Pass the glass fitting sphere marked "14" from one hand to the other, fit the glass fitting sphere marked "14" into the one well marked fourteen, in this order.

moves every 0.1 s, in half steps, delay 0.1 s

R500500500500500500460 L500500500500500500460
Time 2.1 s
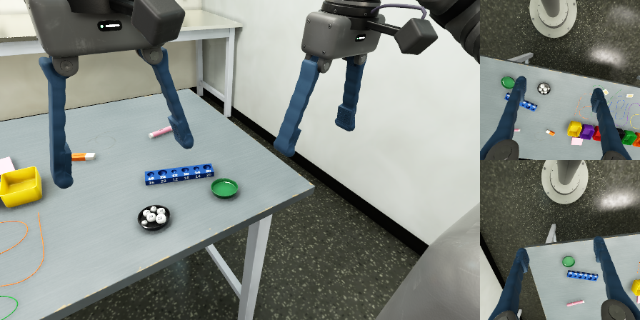C536 R536550342500600500419500441124e601503390 L474547318500600500419500441124e418509261

R497502505499506503460 L500500500500472500460
R492508513497514505460 L500500500500428500460
R484514524495524510500 L500500500500386500500
R479522534492534513460 L500500500500360500500e499530517
R476526543488544516460 L500500500500350500460e499526515
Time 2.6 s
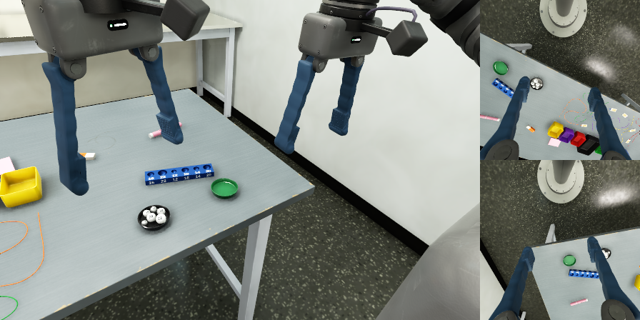C536 R534552345496600498414495449083e604507391 L473546318500600500455500411087e418511263

R473530546486548517460 L500500500500346500460e500522513
R471530549485550517460 L500500500500346500460e500508506
R471530549485550517479 L500500500500346500460e499506504
R471530549482550516500 L500500500500346500475e501502502
R471530549482548516500 L500500500500346500500e500500500
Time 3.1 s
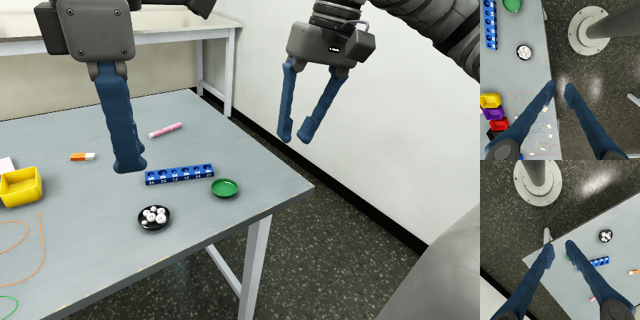C536 R528558354483598491404482480022e612518393 L473546318500600500552500414006e418514264

R471530549480548515500 L497512509504368499500e500506500
R471530549480548515500 L493528525508406499500
R471530549477548514500 L487552550517440501500
R471530549477548514500 L482576575524458503500
R471530549475548512500 L477592593529462505500
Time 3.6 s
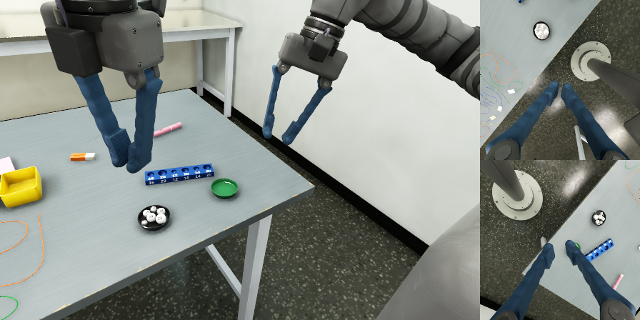C536 R523563362472595485404473511022e617527393 L472551322499600505592503460006e418516264

R471528549475546512500 L474600603531464505500
R471530549472546511500 L473602607533464504500
R471528549472546511500 L472602610534464502500
R471530549470544512500 L472602610536464501500
R471528549470544510500 L471604608537464499500e510588505
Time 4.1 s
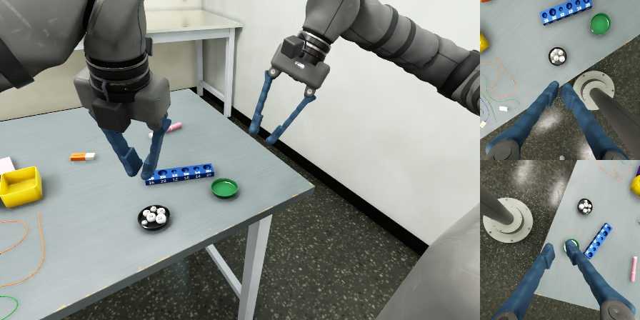C536 R518568371460589479415472544022e622538392 L467570342493597523598511485006e418531268

R471530549468544510500 L473604605537466499500e508576498
R471528549467542508500 L473606601539466498500e506558494
R471530549465542509500 L475602592541466496500e505556490
R473528548464540507500 L477600581542466493500e506556486
R471528549464540507500 L481590565539468492500e506560479
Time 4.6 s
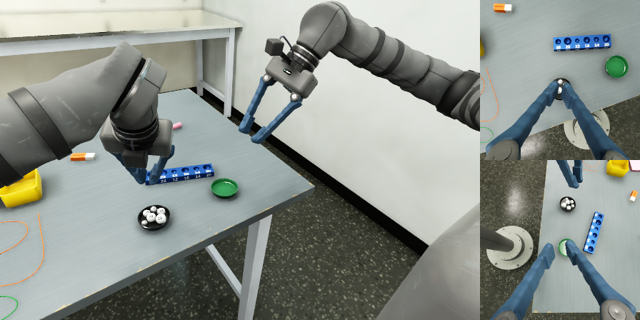C536 R512574381448581473433481571022e625547390 L462590361487589543599510511006e420545269

R471528549462540506500 L484580549537472492500e503550478
R471528549462538506500 L489568533529478493500e500528481
R473530548459538504500 L493556519522486495500e496504489
R477524541468530504500 L497540509e496490493
R485516526478520503500 L499524504506496498500e497490497
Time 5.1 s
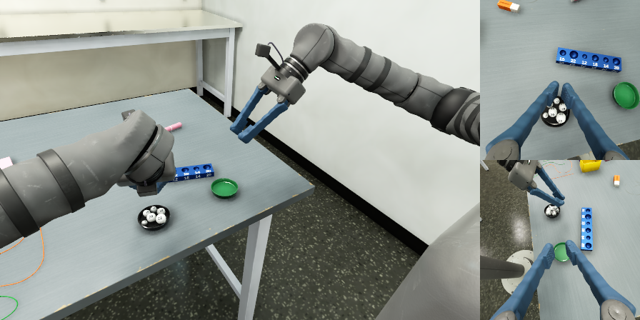C536 R507579390438572468454500589022e624555388 L459604369482580558596501528006e420552266

hold
hold
hold
hold
L499514498500502500500e499496498
L499524496e497494497
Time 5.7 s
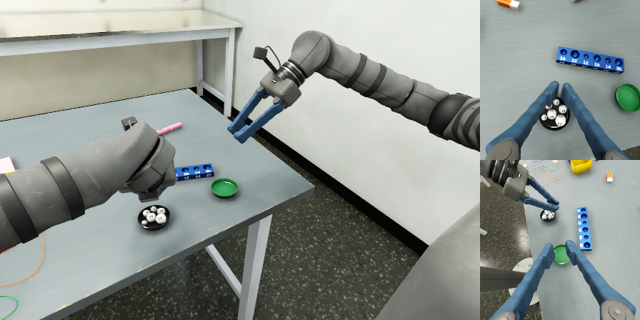C536 R505580392435569467459506591022e624559387 L459606370482579559596500529006e420551265

L499532496e497492497
L501528496500502500500e497492499
L502524493e496486499
L503518489e496480499
L504514486e494476500
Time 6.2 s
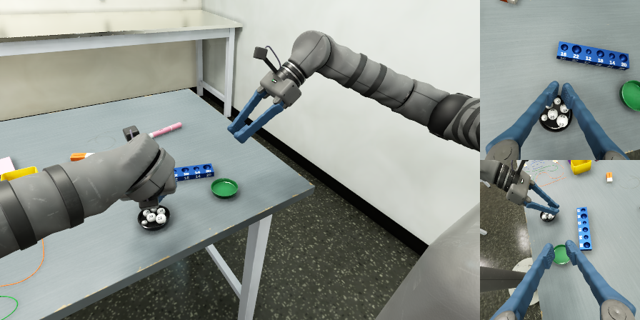C536 R505580392435569467459506591022e624558387 L459611369483579559596500528006e420550265

L503512484e494476500
L502508487e496478499
L503506489e496480499
L503504489e496482499
L503502491e497486499
